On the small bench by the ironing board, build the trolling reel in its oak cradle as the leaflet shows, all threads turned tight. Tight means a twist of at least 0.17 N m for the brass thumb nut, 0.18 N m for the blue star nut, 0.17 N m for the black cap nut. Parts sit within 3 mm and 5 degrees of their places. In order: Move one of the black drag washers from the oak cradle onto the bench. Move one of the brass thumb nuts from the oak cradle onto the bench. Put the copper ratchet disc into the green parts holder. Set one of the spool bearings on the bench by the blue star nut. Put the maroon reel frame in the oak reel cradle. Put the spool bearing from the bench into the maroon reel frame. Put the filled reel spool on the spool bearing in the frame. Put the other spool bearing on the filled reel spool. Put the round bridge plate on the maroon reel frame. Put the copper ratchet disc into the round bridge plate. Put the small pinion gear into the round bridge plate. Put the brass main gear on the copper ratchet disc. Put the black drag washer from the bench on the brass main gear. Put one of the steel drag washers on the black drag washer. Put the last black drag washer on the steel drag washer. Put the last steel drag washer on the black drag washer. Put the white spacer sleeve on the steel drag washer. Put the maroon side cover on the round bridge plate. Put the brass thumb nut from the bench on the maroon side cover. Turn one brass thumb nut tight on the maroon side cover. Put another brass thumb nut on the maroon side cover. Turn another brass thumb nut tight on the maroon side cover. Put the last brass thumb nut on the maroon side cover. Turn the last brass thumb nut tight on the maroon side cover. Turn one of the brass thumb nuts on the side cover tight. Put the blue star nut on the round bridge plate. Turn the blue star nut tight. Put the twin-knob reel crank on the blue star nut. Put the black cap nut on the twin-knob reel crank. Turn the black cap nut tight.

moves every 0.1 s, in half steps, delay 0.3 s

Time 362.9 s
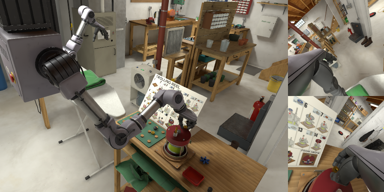C531 R571660447500600499598500520016t515532623i522561624m505565626r489540564l473537558e483641400 L425595616500600500427500432096t515512623i526395624m505394625r484394622l460398603e380609558

R502502498500564500500m500481491r500500497l500500498
R501502496500582502500i500494498m500480491r500501497l500500498
R499504494498588502500m500482492l500501498
R497506492496588503500t501516493i500497499m500483493r500501498l500501498
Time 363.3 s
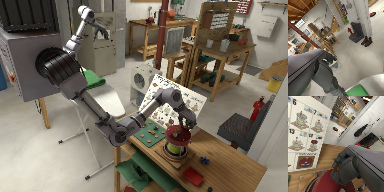C531 R571659447500600500600500500013t515533623i521557623m505566626r489540561l473537555e482641404 L425595616500600500427500432096t515512623i526395624m505394625r484394622l460398603e379609558

R493508497498578502500t501507497i500494498m500493498r500501498l500501498
R491510497498560502500t501505499l500501498
R489512498498536502500t501503500i500494499m500495500r500501499
Rt500502500i500495499m500497500r500501499l500501499
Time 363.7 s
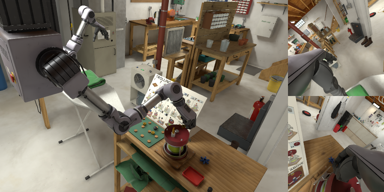C531 R572658447501600500583500444000t516550618i521558623m505555621r488541557l473538553e483639420 L425595616500600500427500432096t515512623i526395624m505394625r484394622l460398603e380610558

Rt499486505i500502502m500506504r500498510l500499508
Rm500507505
Rt499488504m500508505
hold
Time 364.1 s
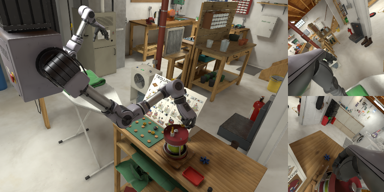C531 R572658447501600500569499428000t516548620i521557624m505554622r488542556l472539551e486635427 L425595616500600500427500432096t515512623i526395624m505394625r484394622l460398603e380610558

Rm500506504
R496504499500500500500
hold
hold
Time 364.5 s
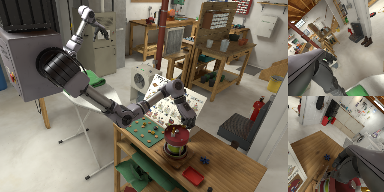C531 R572658448501600500569499428010t515535624i522559625m505560625r489540566l473538559e486635427 L425595616500600500427500432096t515512623i526395624m505394625r484394622l460398603e379609558

Rm500502501
Rm500501501
Rm500501500
R497506496
R500508500m500500499
R502508502
R500506502m500499500
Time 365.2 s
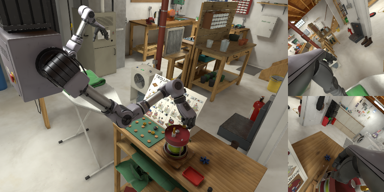C531 R573657448502600501570499428011t515534624i522559625m505561627r489540566l473538559e486635428 L425595616500600500427500432096t515512623i526395624m505394625r484394622l460398603e380609558

R500504500
R502504502m500498500
R502504502m500497499
R503504504
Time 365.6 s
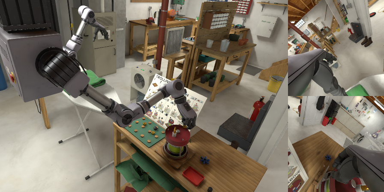C531 R573658449501600500570499428011t515534624i522559625m505562626r489540566l473538559e486634429 L425595616500600500427500432096t515512623i526395624m505394625r484394622l460398603e380609558

R503504504m500497498
Rm500496498
hold
Rm500495498
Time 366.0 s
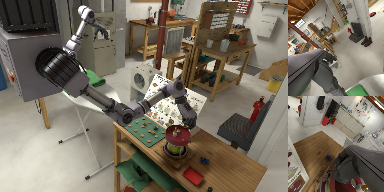C531 R574659449501600500570499428011t515534624i522559625m505562627r489540566l473538559e487633429 L425595616500600500427500432096t515512623i526395624m505394625r484394622l460398603e380609558

hold
hold
R498500500m500494497
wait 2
R498498500
R498494502t500498500i500502500m500498498
Rt500494500i501506500m500502498
Rt500491500i501509500m500507498
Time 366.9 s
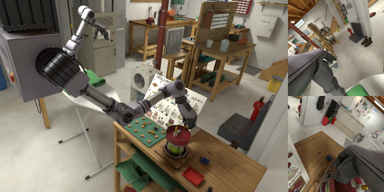C531 R575659450501600500570499428010t515534624i522559625m505559625r489540566l473538559e487633430 L425595616500600500427500432096t515512623i526395624m505394625r484394622l460398603e380609558

R500498500t500491500i501509500m500510499
Rm500510500
Rm500505502
hold
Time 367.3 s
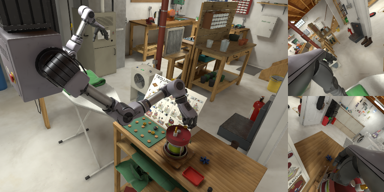C531 R574659450501600500569499428022t515528624i522566625m505564623r489540566l473538559e487633430 L425595616500600500427500432096t515512623i526395624m505394625r484394622l460398603e380609558

R498500498500494500500
R495500497500486500500
R493502493500476502500
R490500491500470502500
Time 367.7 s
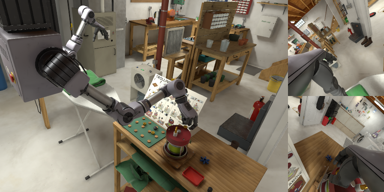C531 R575659450501600500570499428032t515524624i523570625m505571625r489540566l473538559e487632430 L425595616500600500427500432096t515512623i526395624m505394625r484394622l460398603e380609558

R490500491500466500500
R490500491500466500500
R490500491500466502500
R490500491500468502500
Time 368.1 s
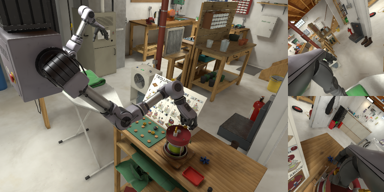C531 R573658448500600500581500442032t515524624i523570625m505571625r489540566l473538559e485636426 L425595616500600500427500432096t515512623i526395624m505394625r484394622l460398603e380609558

R493500493500474500500
R495500495500482500500
R497500496
hold
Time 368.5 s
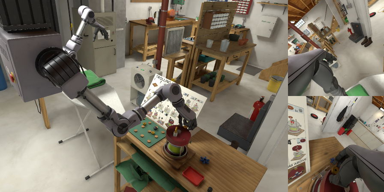C531 R571659447499600500593500463032t515524624i523570625m505571625r489540566l473538559e483640418 L425595616500600500427500432096t515512623i526395624m505394625r484394622l460398603e380609558

R498502500500500500500
R500500500
hold
hold
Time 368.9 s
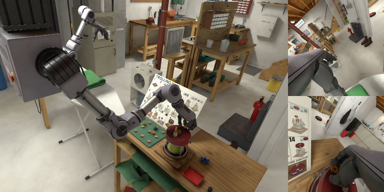C531 R570659446500600500595500468032t515524624i523570625m505571625r489540566l473538559e482641415 L425595616500600500427500432096t515512623i526395624m505394625r484394622l460398603e380609558

R500502500500484500500t500503500i500497500m500497500
R500502500500464500500t500504500i500498500m500498500
R502502498500448500500t501511498i500495499m500495499r500500498l500500498
R502500500502440500500t500501500i500499500m500498500r500501500l500499500
R502500500502444500500t500504499i500497499m500497499r500500499
R502500500502454500500t501508498i500495499m500496499r500500498l500500498
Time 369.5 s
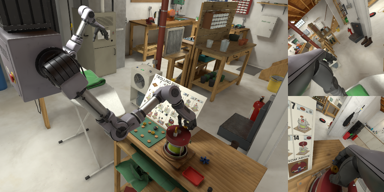C531 R570659446499600500598500480028t515526624i522568625m505569625r489540566l473538559e482641412 L425595616500600500427500432096t515512623i526395624m505394625r484394622l460398603e380609558

R500500500502472500500t502519494i499490497m500491497r500500497
Rt503528489i499487496m500488495r500500497
Ri499488496m500489495r500500497l500500498
R502498500500506500500t503526489i499486496m500488495r500500497l500500498
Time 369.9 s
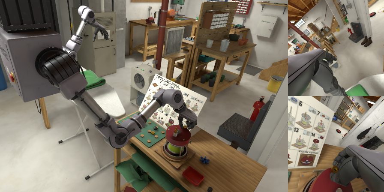C531 R571659446500600500598500518020t515530623i522565624m505565624r489540565l473537559e483641400 L425595616500600500427500432096t515512623i526395624m505394625r484394622l460398603e380609558

R504498499500528500500t503526489l500500498
R504500501500552500500r500501497l500500498
R502500502500566500500l500501498
R502498500498564500500
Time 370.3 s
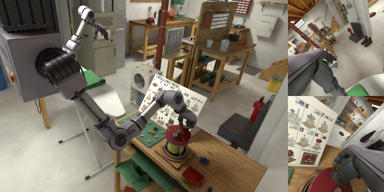C531 R570659446500600500598500522014t515533623i522562624m505563624r489540561l473538555e483641398 L425595616500600500427500432096t515512623i526395624m505394625r484394622l460398603e380609558

R502500498498542500500t507526489i499489496r500501498l500501498
R502500498498516498500
Rt506525490i499491497l500501498
hold
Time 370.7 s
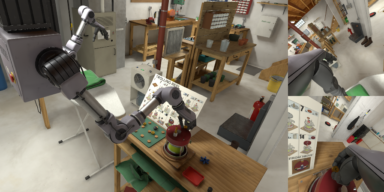C531 R571659447499600501598501481014t512533623i522561624m505563624r488541558l473538553e482641411 L425595616500600500427500432096t515512623i526395624m505394625r484394622l460398603e380610558

Rt505524491i499492497m500488495r500501499l500501499
hold
Rt505523491
Rt502512496i500496499m500494498
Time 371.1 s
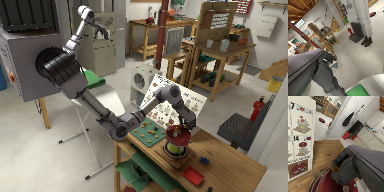C531 R571659447500600500597500474013t515533623i522560624m505564624r488543556l472540551e482641413 L425595616500600500427500432096t515512623i526395624m505394625r484394622l460398603e380609558

Rt499500500i500500501m500499500r500499501
Rt500499500i500501500m500501500
hold
R499500496t500500499i500501499m500501499
Ri500501500m500501500
Rt500499500i500502500m500502500
Rt500499500
Rm500499500
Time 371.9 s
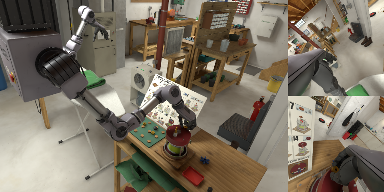C531 R571659447500600500597500474018t515530624i522562624m505565624r488542557l472540551e482641413 L425595616500600500427500432096t515512623i526395624m505394625r484394622l460398603e380609558

hold
Rt500501500i500499500
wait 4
R498500500
hold
hold
Ri500499499
hold
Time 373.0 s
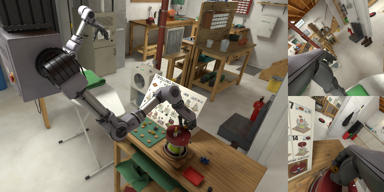C531 R571659446500600500597500474020t515530623i522564625m505565624r488542557l472540551e482641413 L425595616500600500427500432096t515512623i526395624m505394625r484394622l460398603e380609558

R500502502500498500500
R500502500500482500500
R500500500500464500500
R500500498500454500500i500499500
R500500500502454500500t500497501i500504501m500500501r500498510l501498509
R500500500502470500500m500497501
hold
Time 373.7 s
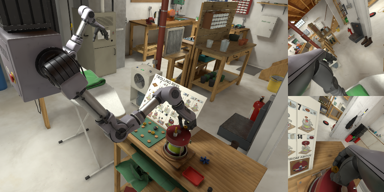C531 R571659446500600500599500487020t515530623i522564624m505565624r488542557l472540551e482642409 L425595616500600500427500432096t515512623i526395624m505394625r484394622l460398603e380609558

R498500500i500502501m500495500r500500502
Rt501507499i500498500m500498499
Rt502519494i499492498m500492496r500500497l500500498
Rt503529489i499486496m500487493
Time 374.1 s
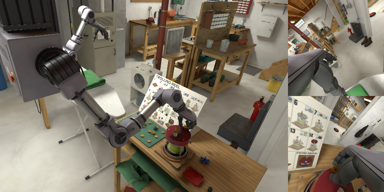C531 R571659447500600500600500509023t515527624i522567625m505563626r489540566l473538559e482641403 L425595616500600500427500432096t515512623i526395624m505394625r484394622l460398603e380609558

R500500500r500500497l500500497
R502498500500504500500t502518494i499493498m500488495r500500497
R502498500500526500500r500500497l500500498
R502500502500552502500r500500497l500500498
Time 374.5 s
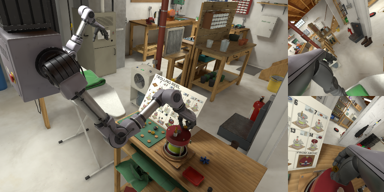C531 R570659446500600500600500508015t515533623i522563624m505563625r489540564l473538558e482641402 L425595616500600500427500432096t515512623i526395624m505394625r484394622l460398603e380609558

R502500502498566502500t503521492r500500497l500500498
R500500500498564500500t505524491i499493498m500486494l500500498
R500500498498540498500t505526489i499493497m500484493r500501497l500501498
R499500496498516500500t505526489m500483492l500501498
